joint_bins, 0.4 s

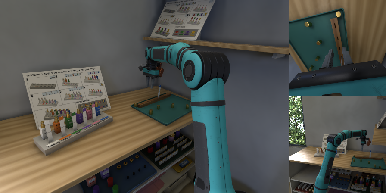R joints 5 19 78 0 84 59, 844 -67 146, 0 0 -100, 90 43 0, 28. Camera -93 339 488, 86 -34 -38, -35 -94 5

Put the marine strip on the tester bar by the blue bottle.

143 143 102 128 138 117 65
